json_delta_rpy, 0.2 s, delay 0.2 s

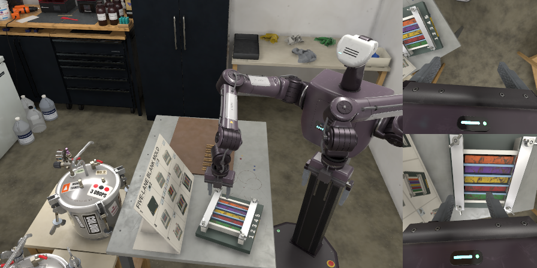R 561 -236 169, 0 0 -100, -43 90 0, 60. L 511 123 404, 0 0 -100, 0 100 0, 110. Base. Camera 1259 277 1162, -59 -51 -62, -65 76 -1

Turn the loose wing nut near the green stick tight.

{"done": true}
